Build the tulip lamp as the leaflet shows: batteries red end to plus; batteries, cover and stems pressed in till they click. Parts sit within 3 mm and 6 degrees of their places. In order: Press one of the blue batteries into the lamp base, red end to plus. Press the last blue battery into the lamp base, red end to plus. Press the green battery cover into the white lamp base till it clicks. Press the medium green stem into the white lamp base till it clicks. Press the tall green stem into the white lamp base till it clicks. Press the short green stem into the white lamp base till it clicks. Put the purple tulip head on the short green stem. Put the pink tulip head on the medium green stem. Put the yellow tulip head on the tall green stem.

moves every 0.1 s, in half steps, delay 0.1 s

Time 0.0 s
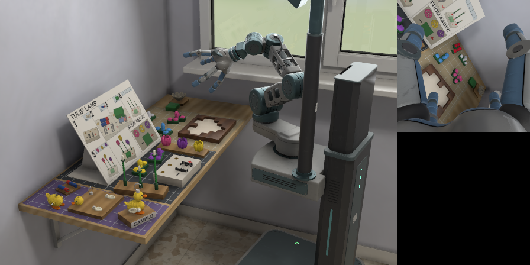C525 R497663742418552525518483597161t500407658i593500658m500593658r407500658e587657681

hold
R500496500
R500484500e500484500
R500466500e500466500
R500452500e502454501
R500448500e502450504
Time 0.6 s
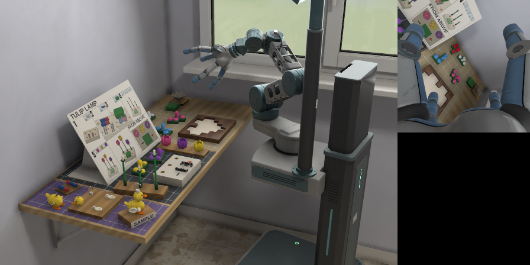C525 R497658742418552525518483597161t500407658i593500658m500593658r407500658e587653682

R500450500e501452503
R500454500e500456500
R500456500e500458500
R500458500e500458500
R500458500e500458500
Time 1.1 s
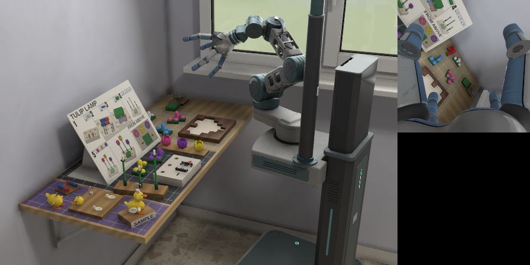C525 R497645742418552525518483597161t500407658i593500658m500593658r407500658e587641682

R500464500e499462497
R500478500e497472493
hold
hold
hold
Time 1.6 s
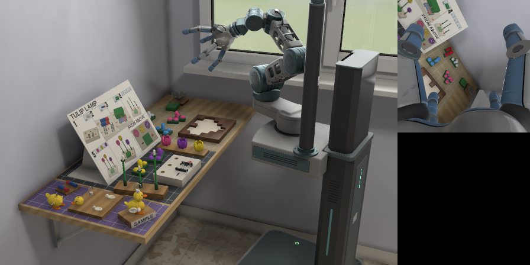C525 R497639742418552525518483597161t500407658i593500658m500593658r407500658e587633681

hold
hold
B500500502
B500500507
B500500514
B500500523
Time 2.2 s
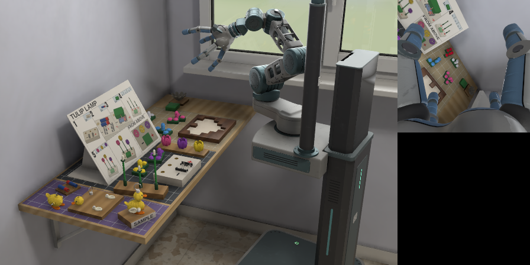C525 R496639741418552524517483597161t500407658i593500658m500593658r407500658e587633681

B500500530
B500500537
B500500543
R499500497 B500500549
B500500555
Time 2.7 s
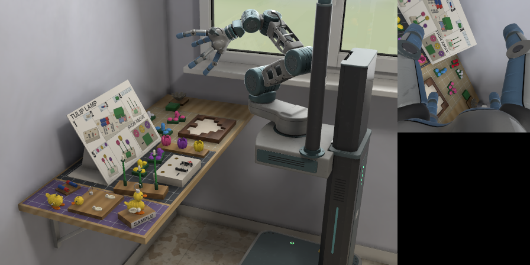C525 R491639727415552512504483598161t500407658i593500658m500593658r407500658e588633680

B500500560
B500500565
B500500570
B500500574
B500500577
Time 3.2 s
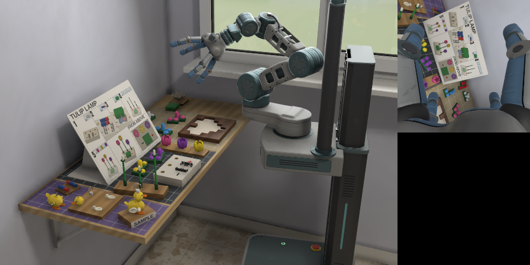C525 R485639695415552489477483596161t500407658i593500658m500593658r407500658e592633676

B500500579
B500500582
B500500583
B500500584
B500500584
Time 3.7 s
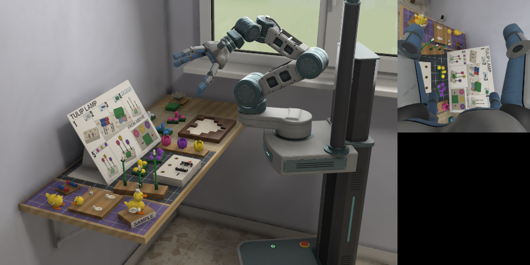C525 R489639662421552466452483586161t500407658i593500658m500593658r407500658e597633674

B500500583
B500500581
B500500579
B500500576
B500500573
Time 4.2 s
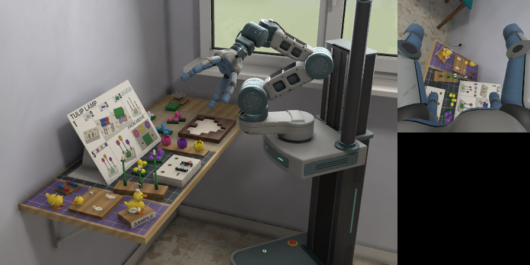C525 R503639629436552444428483567161t500407658i593500658m500593658r407500658e602633673

B500500568
B500500564
B500500558
B500500553
B500500547
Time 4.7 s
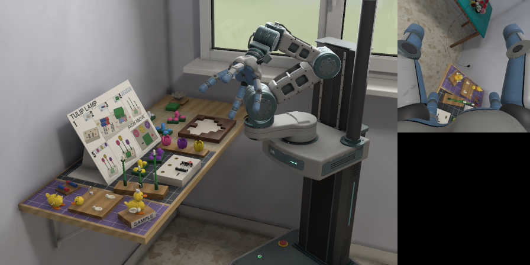C525 R523639605453552429413483545161t500407658i593500658m500593658r407500658e608633674

B500500541
B500500533
R499500502 B500500526
B500500519
B500500512
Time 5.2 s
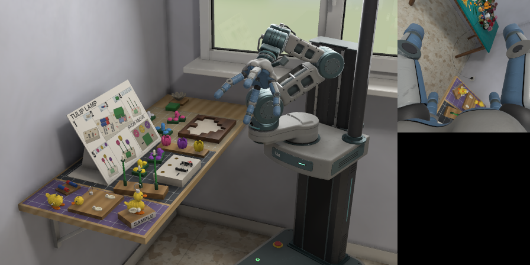C525 R533639597461552424408483535161t500407658i593500658m500593658r407500658e609633675

R497500501
hold
hold
hold
hold
B502500501
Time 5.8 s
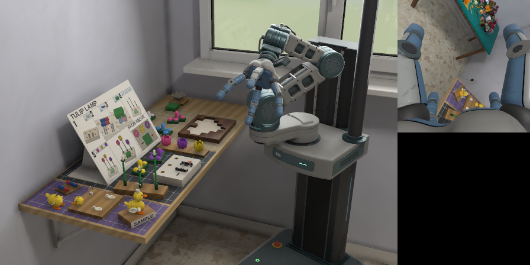C525 R534639596462552423408483534161t500407658i593500658m500593658r407500658e610633675

B506500502
B513500503
B520500505
B527500507
B534500509
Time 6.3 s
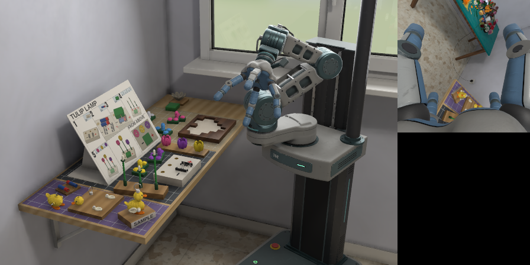C525 R532639592463552423407483533161t500407658i593500658m500593658r407500658e606633671

B540500510
B546501511
B551501512
B555501512
B559501512
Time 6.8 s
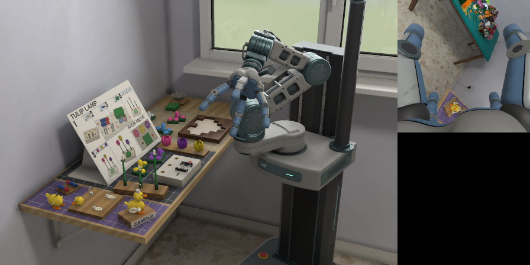C525 R520639573466552421406483529161t500407658i593500658m500593658r407500658e591633655

B563501514
B566501514
B569501515
B571501516
B571501516
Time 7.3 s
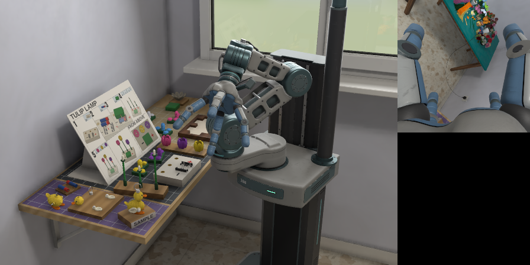C525 R503639542470552420405483524161t500407658i593500658m500593658r407500658e570633628

B571501516
B571501516
B570501516
B568501515
B566501515
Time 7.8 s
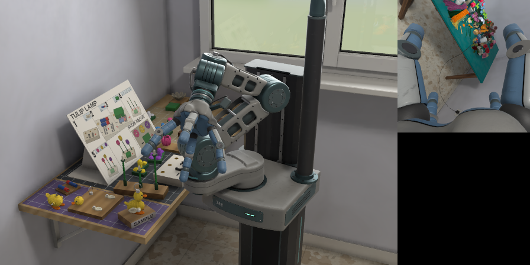C525 R486639507475552418403483518161t500407658i593500658m500593658r407500658e547633597

B563501514
B559501513
B554501512
B549501511
B544501509
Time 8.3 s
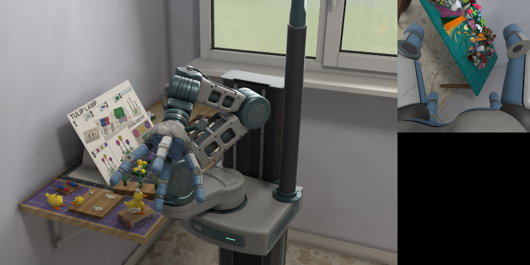C525 R473639476480552417402483513161t500407658i593500658m500593658r407500658e530633570

B538500508
B532500506
B526500506
B519500505
B512500503
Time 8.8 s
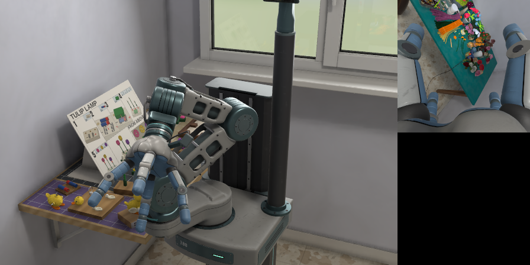C525 R466639458482552416402483510161t500407658i593500658m500593658r407500658e520633553

hold
hold
hold
hold
hold
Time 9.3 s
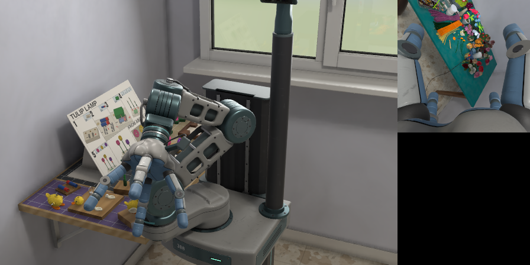C525 R465639455483552416402483510161t500407658i593500658m500593658r407500658e518633550

R489502519t500511500i490500500m500490500r510500500
R474506538503502499500t500512500i488500500m500488500r512500500
R455512562505504499500t500511500i489500500m500489500r511500500
R446518577510508499500t500510499i490500499m500490499r510500499
R440524592518514497500t500511500i489500500m500489500r510500500
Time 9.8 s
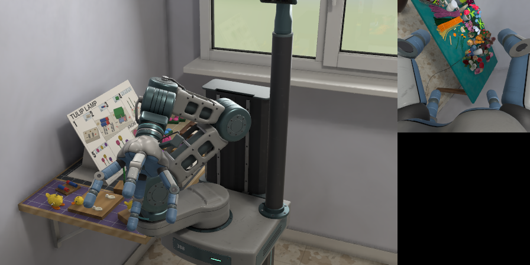C525 R460640462482553417402483511146t500418658i583500658m500583658r417500658e515633555

R434528601525520497500t500511500i489500500m500489500r511500500e484482518
R432530604531528495500t500512500i489500500m500489500r511500500e491480504
R434532605535532496500t500511500i489500500m500489500r511500500e491482506
R436534606534534495500t500511500i489500500m500489500r511500500e492484509
R436536606532534494500t500512500i489500500m500489500r511500500
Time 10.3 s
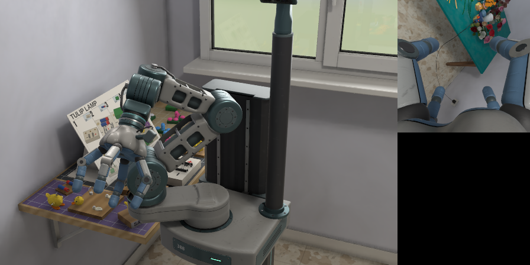C525 R443648489469570436405482526114t500435658i568500658m500568658r432500658e511630561

R435538608529534494500t500512500i489500500m500489500r511500500
R437538607529534494500t500512500i489500500m500489500r511500500
R439540608526534492500t500512500i488500500m500488500r512500500e497494432
R439542608523536493500t500512500i488500500m500488500r512500500e489494414
R439542608520534494500t500513500i487500500m500487500r512500500e478494405
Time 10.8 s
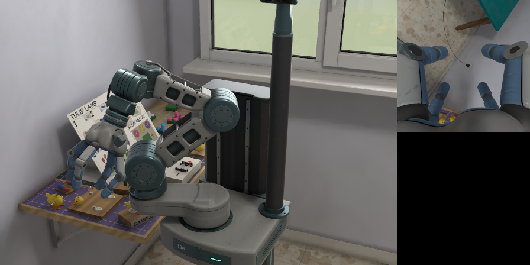C525 R426658517459585466415478547080t500453658i552500658m500552658r448500658e511627554

R441542609520534494500t500513500i487500500m500487500r513500500
R443544610520534491500t500513500i487500500m500487500r513500500
R444544608518532490500t500513500i487500500m500487500r513500500
R445544610515532490500t500511500i487500500m500487500r513500500
R449546612513532489500t500506499i487500499m500487499r513500499e430434472
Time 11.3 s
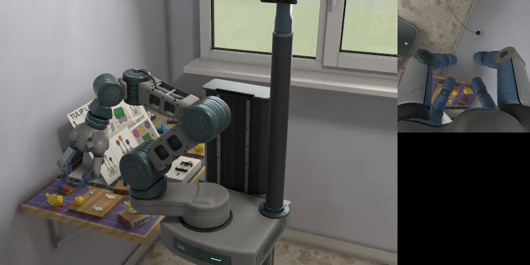C525 R411670546460591492429475566042t500473658i534500658m500534658r466500658e499622529

R453550612514532488500t500505498i493500497m500493497r508500497
R454550615515534486500t500516493i477500489m500477489r523500489
R452550614514534485500t500503499i495500498m500495498r505500498
R450550613512532484500t500510495i482500492m500482492r517500492
R450552613511532481500t500492504i507500505m500507505r493500505
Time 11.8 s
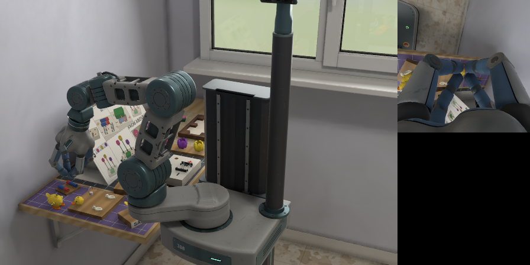C525 R397684579474596511449476583008t500487654i513500653m500513653r486500653e471603539

R450552613511532481500t500501500i498500500m500498500r502500500
R451554611512530479500t500493504i509500505m500509505r490500505
R451554611511530478500i506500503m500506503r495500503
R449554612510532476500t500495502
R447556611510530476500
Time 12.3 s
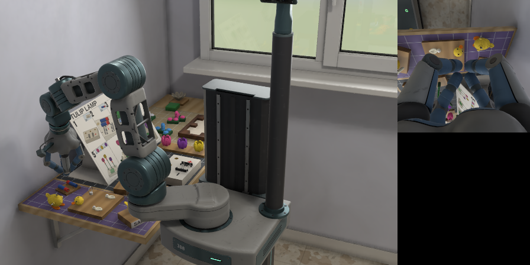C525 R386696605495597522467477591016t500482657i517500656m500517656r482500656e444603556

R448558609509526477500r499500501
R450560605509520482500
R459558594506514487500
R468554579504508493500
R480544556504504498500
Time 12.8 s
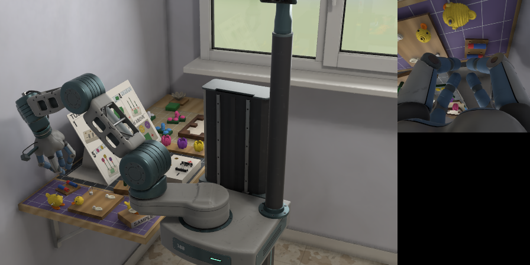C525 R374711633519595526482477596021t500480657i520500657m500520657r480500658e414624578

R490534536
R494520517
hold
hold
hold
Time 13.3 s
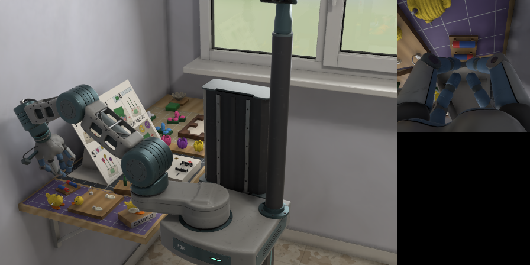C525 R371718642520594527484476596021t500480657i520500657m500520657r480500658e409633585

R504520505
R512542512501498498500
R517558518
R515560521
R515550518
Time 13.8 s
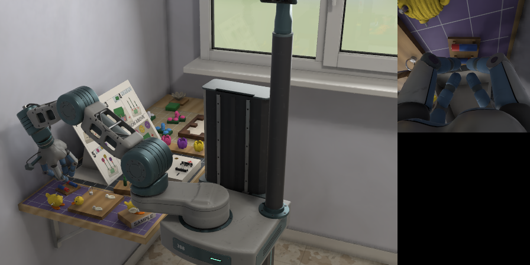C525 R373726644521594528483476595021t500480657i520500657m500520657r480500658e408635587

R509536512
R506518506
hold
hold
Ri496500501m500496501r506500500
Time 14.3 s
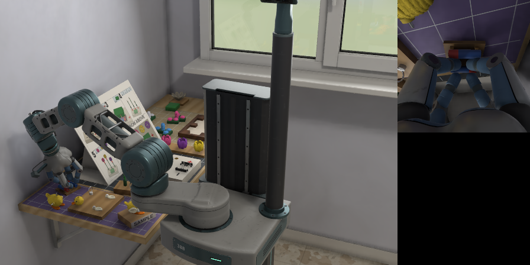C525 R375733647521594528483476595021t500481657i519500657m500520657r480500658e408638590

hold
R502504501500500500500i499500500m500495500r503500499
Rt500505498i493500496m500493496r508500496
R503506502t500505498
Rr507500496
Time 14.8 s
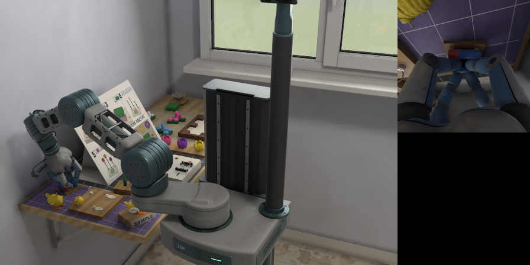C525 R375733647520594528483476595017t500481657i518500657m500517658r483500657e408637590

R502504501m500493496r507500496
Rt500505498i492500496m500492496r508500496
R502496501t500506497i490500495m500491495r509500495
R502480501t500507497i489500495m500490495r511500495
R507462492i488500494m500488494r512500494
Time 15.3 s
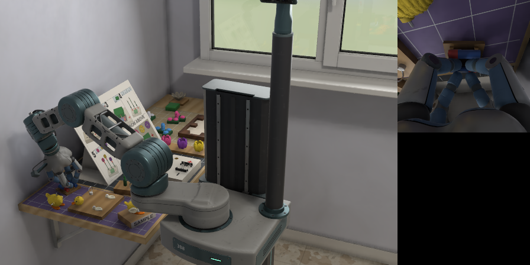C525 R375733647521594527483476596012t500484656i515500656m500515656r486500656e408637590

R516448474502500501500i494500497m500494497r506500497
R530434462502502504500t500503499i494500497m500493497r506500497
R547424461505506508500t500499503i502500504m500502504r498500504
R539446474
R518480490501502503500t500500503i501500503m500500503r499500503
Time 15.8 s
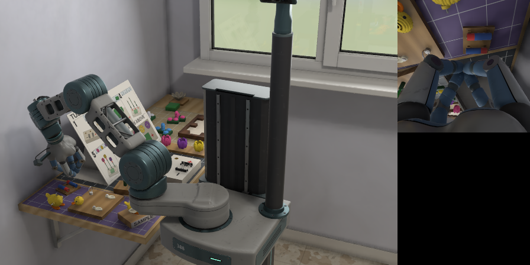C525 R382717640517594530486473595008t500486656i512500656m500513656r489500656e416624582

Rt500504501i497500501m500496501r504500501
Rt500505500i495500500m500494500r505500500
Rt500506500i495500500m500493500r506500500
R499498502499500502500t500493499i508500499m500507499r492500499
R489490510491498506500t500492499m500508498r491500499
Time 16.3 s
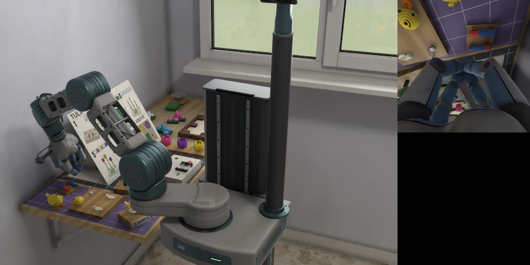C525 R383716640516594529486473595006t500487659i512500659m500512660r488500659e419621580

R481484516484498511500
R472488527477496514500r495500499
R468498530473496514500i502500500
R473506528475498511500
R482510522482498506500
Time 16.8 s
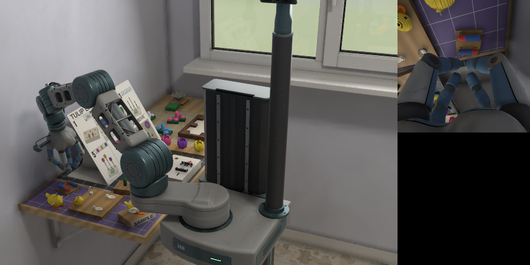C525 R377714645507599513486488598021t500480658i520500657m500520658r480500657e421623589

R490508508491498504500
R497502501
hold
hold
R501524503500502500500
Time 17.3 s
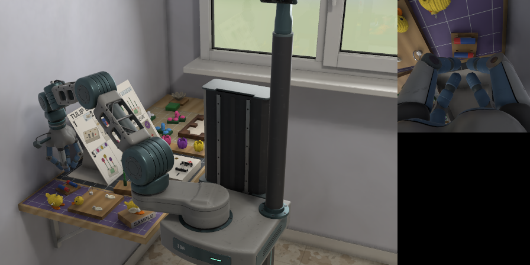C525 R375716646505600507485494599021t500480658i520500657m500520658r480500657e421626595

R501548505500504500500
R503568507
R505572508500502500500
R506560506
R502542504
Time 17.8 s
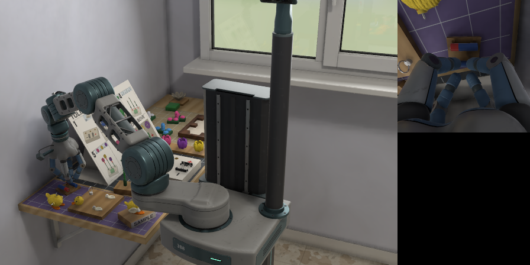C525 R376730648506600507487494599021t500480658i520500657m500520658r480500657e418631598

R501520503
hold
hold
Rt500506500i497500501m500495500r505500500
R501504498
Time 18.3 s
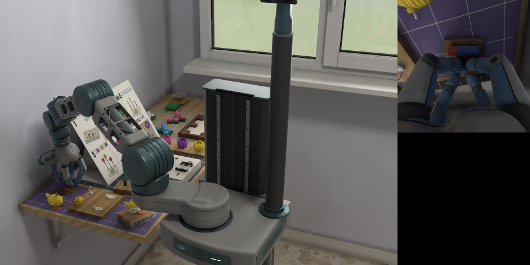C525 R376733648505600507487494599021t500480658i519500657m500520657r480500657e417634600

Rt500501499i497500501m500498500
R503506499t500506497i494500498m500493497r507500497
Rt500507496i493500496m500491495r508500495
hold
Rt500504498
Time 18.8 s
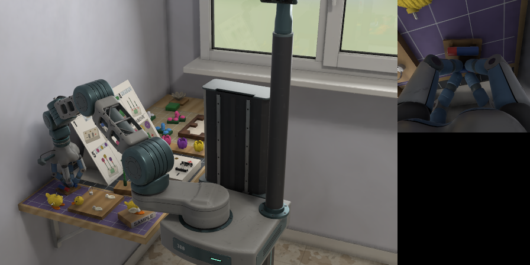C525 R376733648505600507487494599013t500485657i516500657m500516657r483500657e417633600

Rm500494497r506500497
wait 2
R502496501
R502482501
R503462488
R509446466t500505498i494500497m500492497r507500497
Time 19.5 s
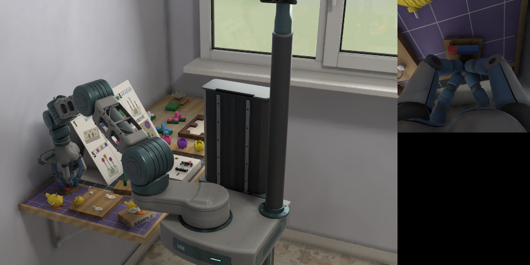C525 R376732648505600507487494599012t500485657i516500656m500516657r484500656e418633600

R518432450502502501500t500506497i493500496m500491495r508500496
R533420445504504500500t500507497i491500496m500490495r509500496
R552412457508506502500t500508496i490500495m500489494r511500495
R572412478510510503500i489500495m500488494r512500494
R589424507514516508500t500509496i488500494m500487493r513500494
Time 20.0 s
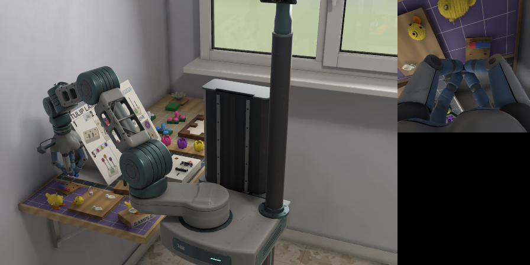C525 R383714638504599510490490599012t500485657i515500656m500515657r484500656e426617586

R602438532519522511500t500510495i487500493m500485492r514500493
R610452546522530513500t500511494i486500492m500484491r515500492
R612466554523534516500t500512494i484500492m500483491r516500491
R615482558521536520500t500512493i483500491m500482490r517500490
R616494559517538522500t500513493i482500490m500481489r519500489
